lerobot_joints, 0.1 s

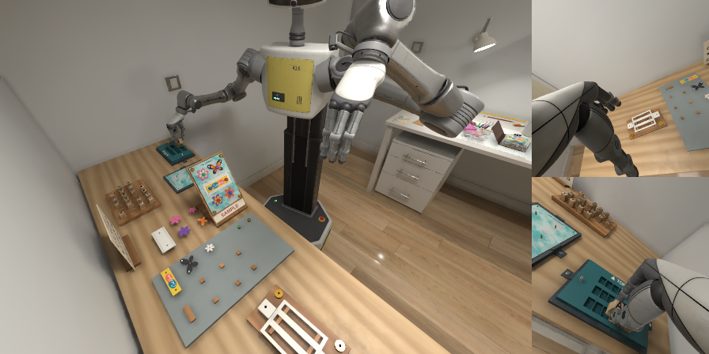R joints -37 43 29 126 45 -63 16, 304 -621 86, -1 0 -100, 95 -30 -1, 4, tips 16 36 134, 17 64 136, 7 49 68, -11 46 60. L joints 55 71 -15 121 73 -103 50, 592 356 474, 0 0 -100, -100 0 0, 104, tips 9 10 133, 25 -112 135, 7 -113 135, -11 -113 131. Torso joints 797. Base. Camera 1015 451 712, -65 -43 -63, -52 85 -4
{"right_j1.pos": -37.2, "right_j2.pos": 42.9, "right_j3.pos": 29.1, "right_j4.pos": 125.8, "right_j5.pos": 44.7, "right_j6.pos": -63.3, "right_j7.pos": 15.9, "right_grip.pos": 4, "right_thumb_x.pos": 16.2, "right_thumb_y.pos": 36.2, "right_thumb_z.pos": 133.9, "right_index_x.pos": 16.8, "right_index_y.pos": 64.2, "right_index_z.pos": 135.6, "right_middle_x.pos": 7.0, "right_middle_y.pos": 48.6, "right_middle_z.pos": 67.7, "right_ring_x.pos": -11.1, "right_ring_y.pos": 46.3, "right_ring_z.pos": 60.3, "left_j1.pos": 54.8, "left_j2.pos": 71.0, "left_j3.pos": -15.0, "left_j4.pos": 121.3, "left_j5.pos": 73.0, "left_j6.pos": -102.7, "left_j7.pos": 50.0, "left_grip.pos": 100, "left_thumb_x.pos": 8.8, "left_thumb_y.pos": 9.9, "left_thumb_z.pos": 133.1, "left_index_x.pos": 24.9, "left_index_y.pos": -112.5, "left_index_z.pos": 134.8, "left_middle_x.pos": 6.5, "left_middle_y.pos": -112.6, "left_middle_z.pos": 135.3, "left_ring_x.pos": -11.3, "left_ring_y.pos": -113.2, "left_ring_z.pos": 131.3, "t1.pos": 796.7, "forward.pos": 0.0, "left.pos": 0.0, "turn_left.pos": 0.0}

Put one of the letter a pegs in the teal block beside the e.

{"right_j1.pos": -36.4, "right_j2.pos": 41.8, "right_j3.pos": 27.2, "right_j4.pos": 124.0, "right_j5.pos": 43.1, "right_j6.pos": -61.8, "right_j7.pos": 15.0, "right_grip.pos": 0, "right_thumb_x.pos": 16.2, "right_thumb_y.pos": 47.2, "right_thumb_z.pos": 130.9, "right_index_x.pos": 18.7, "right_index_y.pos": 52.4, "right_index_z.pos": 131.7, "right_middle_x.pos": 6.9, "right_middle_y.pos": 48.3, "right_middle_z.pos": 67.9, "right_ring_x.pos": -11.1, "right_ring_y.pos": 45.8, "right_ring_z.pos": 60.5, "left_j1.pos": 54.8, "left_j2.pos": 71.0, "left_j3.pos": -14.9, "left_j4.pos": 121.4, "left_j5.pos": 73.0, "left_j6.pos": -102.7, "left_j7.pos": 50.0, "left_grip.pos": 100, "left_thumb_x.pos": 8.8, "left_thumb_y.pos": 9.9, "left_thumb_z.pos": 133.1, "left_index_x.pos": 24.9, "left_index_y.pos": -112.5, "left_index_z.pos": 134.8, "left_middle_x.pos": 6.5, "left_middle_y.pos": -112.6, "left_middle_z.pos": 135.3, "left_ring_x.pos": -11.3, "left_ring_y.pos": -113.2, "left_ring_z.pos": 131.3, "t1.pos": 796.7, "forward.pos": 0.0, "left.pos": 0.0, "turn_left.pos": 0.0}
